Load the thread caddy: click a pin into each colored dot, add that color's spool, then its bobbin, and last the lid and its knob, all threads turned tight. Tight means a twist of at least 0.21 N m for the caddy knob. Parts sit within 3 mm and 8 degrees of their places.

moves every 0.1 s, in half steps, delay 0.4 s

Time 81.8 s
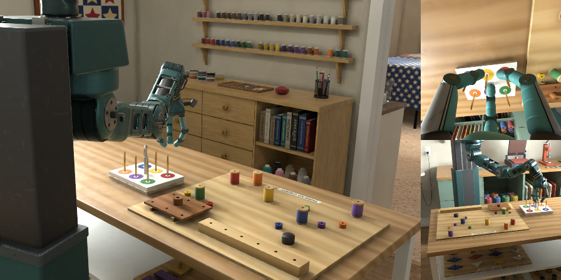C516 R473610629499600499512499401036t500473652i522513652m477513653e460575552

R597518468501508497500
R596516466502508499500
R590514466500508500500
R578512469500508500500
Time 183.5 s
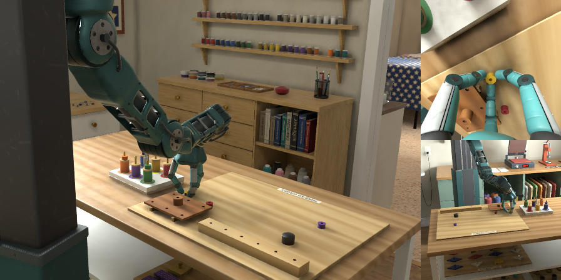C516 R484634585495600502598505482019t500483652i515508652m484509652e470576524

R500472500t500508496i489494494m511494494
R500468500
R500474500i491495495
R500486500
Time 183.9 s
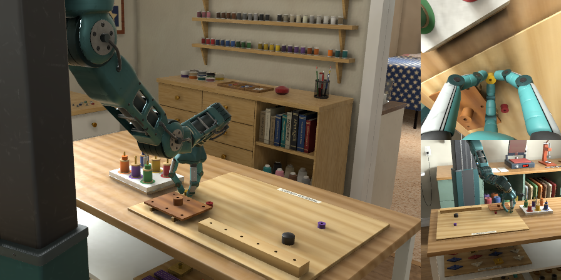C516 R484632585495600502598505482016t500484652i513508652m485509652e470576524

hold
hold
R494496516497508499500
R487490534496518495500
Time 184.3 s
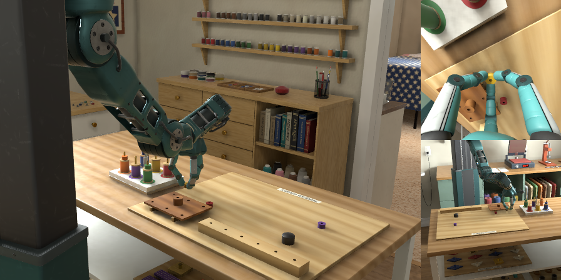C516 R484627585495600502598505482016t500484652i513508652m485509652e470576524

R478482554495526494500
R472472565495530494500
R466454570495534494500
R460438568498534495500
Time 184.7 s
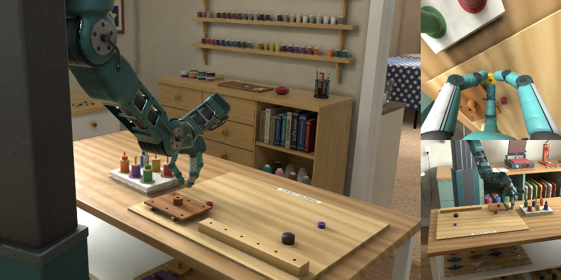C516 R483626589497600501597503475016t500484652i513508652m485509652e470574527

R460426562499532498500
R460418557500528500500
R458416554502526499500
R456424553502526499500
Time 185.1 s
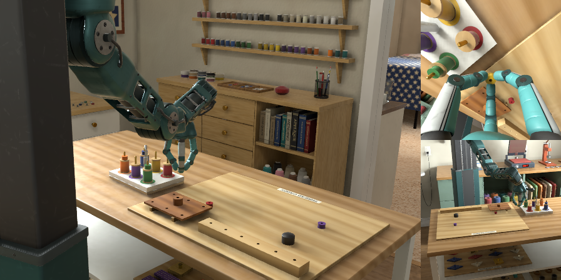C516 R476617603501600497588498453016t500484652i513508652m485509652e466566536

R450462555504528500500
R448506554505528502500
R457542541503520503500
R471558528503514501500
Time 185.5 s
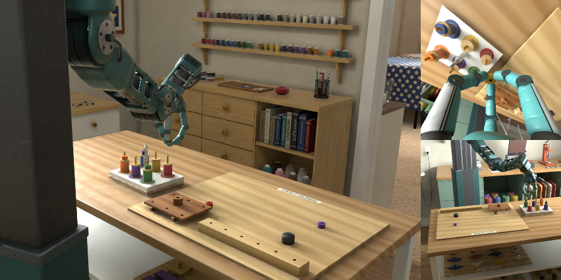C516 R467599615501600497576498436016t500484652i513508652m485509652e461557544

R483558516503508501500
R489544509503504501500
R495522504
hold
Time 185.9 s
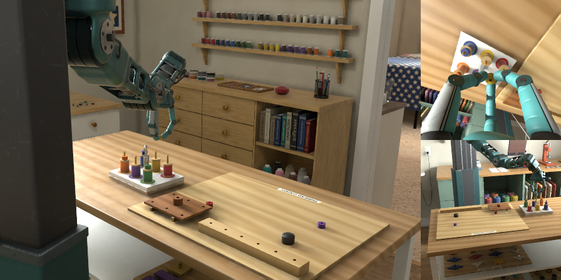C516 R458605625499600499565500424016t500484652i513508652m485509652e456553547

hold
R503508501
R503514501
R501514502
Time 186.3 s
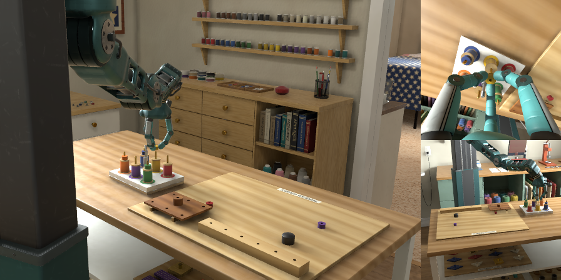C516 R456611626499600500564501423016t500484652i513508652m485509652e455553548

R501512502
hold
R500502500
hold
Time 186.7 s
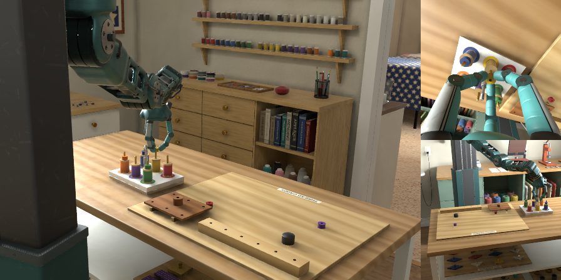C516 R456613626499600500564501423016t500484652i513508652m485509652e455553548

hold
R499510498
R499522498
R500526500
R500520500t500505497i493497497m507496496
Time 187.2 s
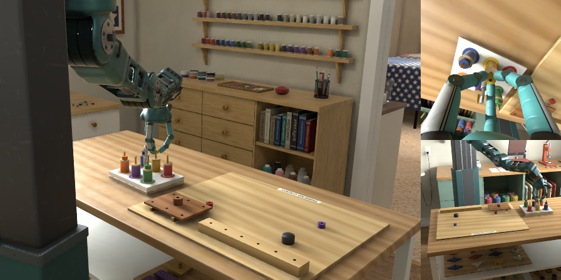C516 R456614626499600500564501423016t500484652i513507652m485509652e455552548

R500510500t500502499i498499499m503498499
R500504500t500499500i501500500m499500500
Rt500499500i501501500m499501500
Rt500498500i502501500m498501500
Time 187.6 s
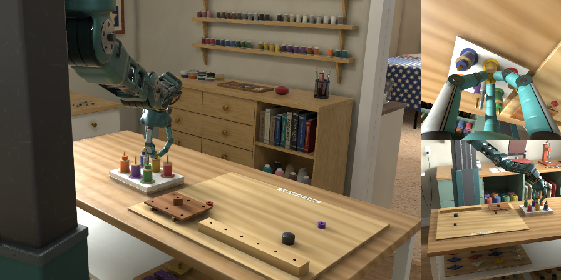C516 R456619626499600500564501423016t500484652i513507652m485509652e455551548

Rt500497500i502501500m498501500
Rt500497500i503502500m498501500
R500498500
R500476500i504502501m500500499
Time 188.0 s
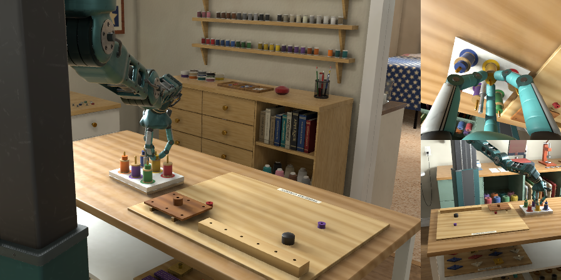C516 R456619626499600500564501423019t500483652i514508651m483510652e455551549

R502446499t500499500m500500501
R516424491500504500500
R537418479500510500500t500497501i503502501m498501501
R562444463500516500500m498501500
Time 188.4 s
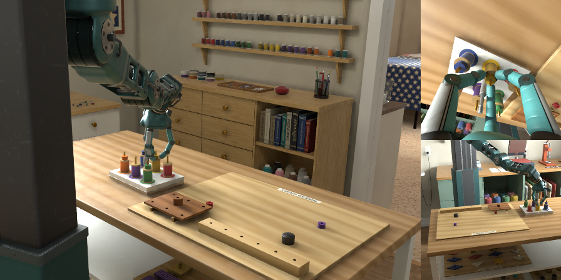C516 R456617626499600500564501423024t500480652i517510651m482511652e455552548

R585474451498522501500
R596498444498524501500
R597510443499526498500t500499500
R595518442499526498500
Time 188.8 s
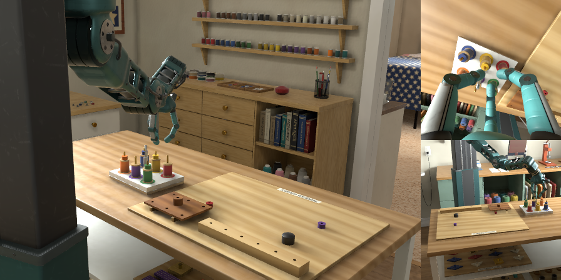C516 R464602622499600501558501419029t500478653i520511652m481511653e458558544

R594518441498526501500
R593520439498526501500
R591522440499528498500
R591524440499528498500
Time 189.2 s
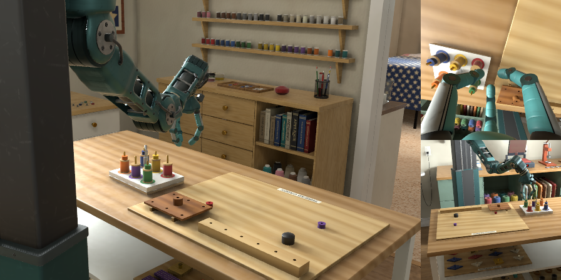C516 R484604610499600501542501409031t500476653i521512653m480512652e467566535

R590524438499526498500
R589526434500526500500
R587526435500528500500
R584526434499528498500
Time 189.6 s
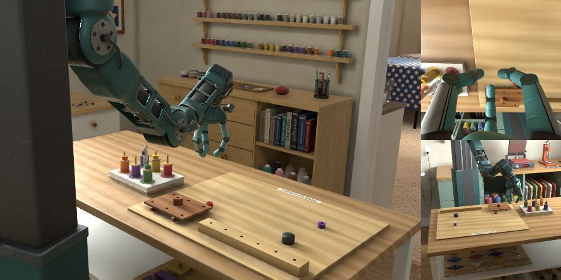C516 R506609595499600501520501402031t500476653i521512653m480512652e474572526

R586526433499528498500
R585526431499528498500
R584524432500526500500
R583522430500526500500
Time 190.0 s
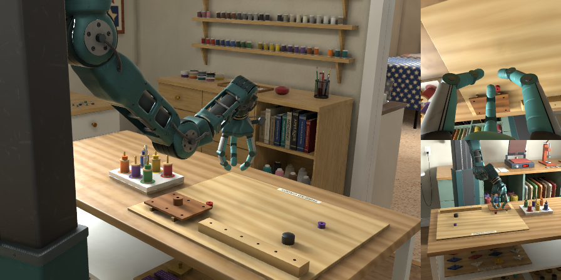C516 R523614582499600501502501400031t500476653i521512653m480512652e481575517

R584520428499528498500
R583520426497528499500
R581518427499526498500
R580514425499526498500
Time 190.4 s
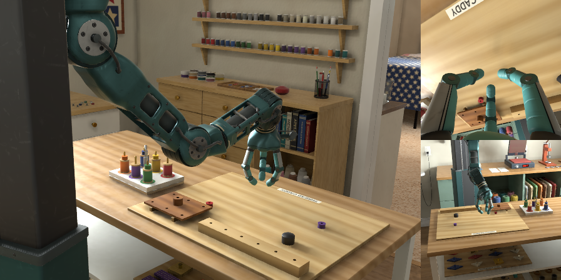C516 R541619567499600501482501402031t500476653i521512653m480512652e487576509

R578512426499526498500
R568510432500522500500
R557510442500518500500
R542514457499514498500
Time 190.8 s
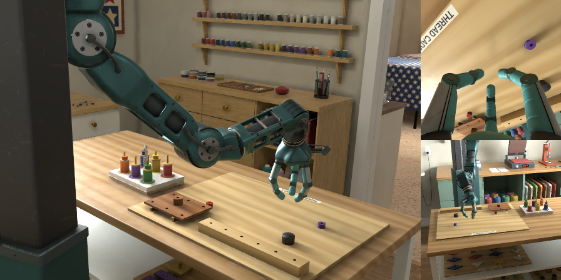C516 R559623550500600500462500407031t500476653i521512653m480512652e495573503

R527514473499510498500
R512510488
hold
R500500500
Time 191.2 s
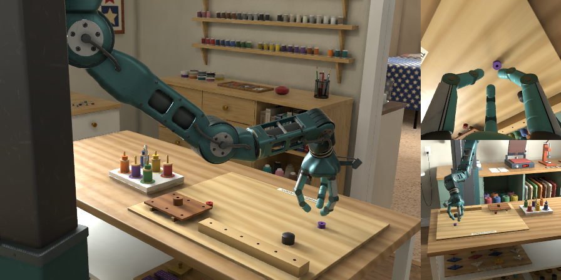C516 R572626538500600500449500414031t500476653i521512653m480512652e502568498

hold
R500502500
R498512501
R496522502
R496528502
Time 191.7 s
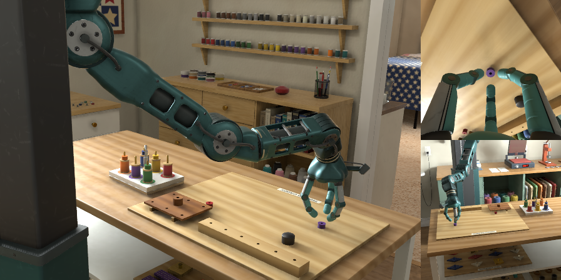C516 R573627536500600500448500415031t500476653i521512653m480512652e502568497

R499526503
R501520502
R500514500t500504500i497498500m502499500
Rt500506500i495497500m504498500
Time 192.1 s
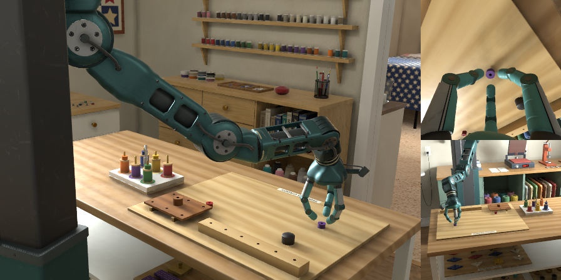C516 R573630536500600500448500415031t500476653i521512653m480512652e502568497

hold
R498504501t500506500i495497500m504497500
Rt500506500i495497500m504497500
Rt500506500i495497500m504497500
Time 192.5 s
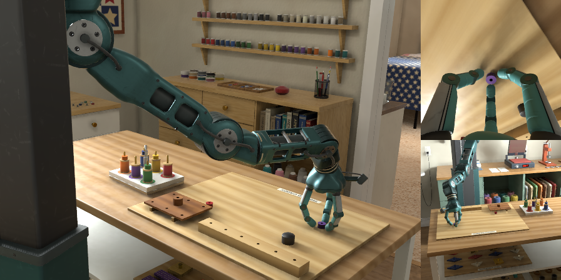C516 R573634536500600500448500415029t500478653i520511653m480511652e503567497

Rt500502499i498499499m501499499
R497502499t500504498i494497497m506497497
R497496499t500507495i490494494m510494494
R500484500t500509495i488493493m512493493
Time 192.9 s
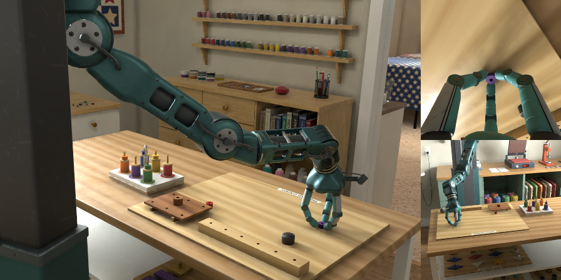C516 R573634536501600500448500415018t500484653i515509653m484509653e503567497

R500472500m511494494
R500468500500502500500i489494494
R500472500
R501482502
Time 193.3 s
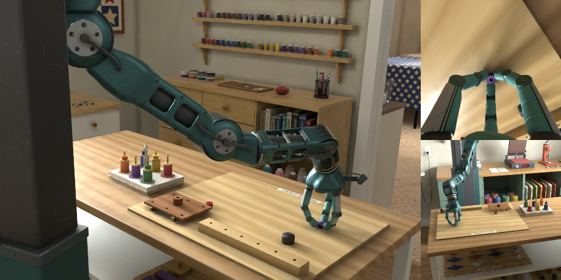C516 R573633536500600500448500415016t500485652i514508652m485509652e502568497

R500494500
R500498500
hold
R497498503500498500500
